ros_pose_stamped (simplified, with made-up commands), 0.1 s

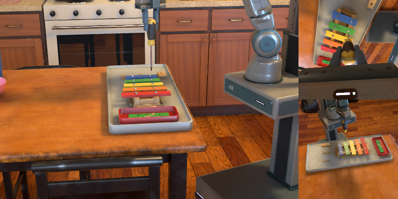R 533 -104 277, 0 2 -100, -100 -10 -1, 31. Camera 1244 1421 630, -39 -85 -36, -91 42 -1
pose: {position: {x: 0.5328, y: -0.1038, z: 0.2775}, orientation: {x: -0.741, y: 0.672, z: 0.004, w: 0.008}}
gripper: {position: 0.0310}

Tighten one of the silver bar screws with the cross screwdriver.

pose: {position: {x: 0.5329, y: -0.1040, z: 0.2751}, orientation: {x: -0.772, y: 0.636, z: 0.004, w: 0.007}}
gripper: {position: 0.0000}
